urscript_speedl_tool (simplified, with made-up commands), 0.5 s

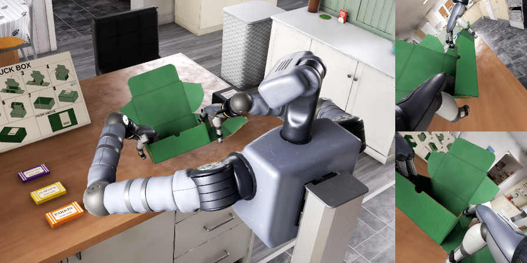R 105 1043 1514, -7 99 11, -58 -13 80, 96, tips 15 -14 122, 21 105 124, 3 108 125, -12 110 120, -28 105 101. L -110 1082 1413, 8 99 10, -63 13 -76, 34, tips 15 -25 124, 24 -72 125, 7 -75 125, -10 -40 66, -21 -39 58. Base. Camera 2129, 3 57 82, 100 -6 0

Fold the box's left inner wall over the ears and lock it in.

right: speedl(in_tool([-0.056, 0.010, 0.002, 0.05, 0.06, -0.46]), a=5)
right: rq_move(0)
right: set_thumb([-0.002, 0.003, 0.000])
right: set_index([0.000, 0.000, 0.000])
right: set_middle([0.001, -0.002, 0.001])
right: set_ring([-0.002, -0.002, -0.001])
right: set_little([0.000, 0.000, 0.000])
left: speedl(in_tool([0.019, -0.057, -0.012, 0.00, -0.12, -0.95]), a=5)
left: rq_move(176)
left: set_thumb([0.000, 0.000, 0.000])
left: set_index([0.000, 0.004, 0.000])
left: set_middle([-0.001, 0.009, -0.001])
left: set_ring([-0.002, 0.001, 0.000])
left: set_little([0.000, 0.000, 0.000])
set_base([0.000, 0.000, 0.000])
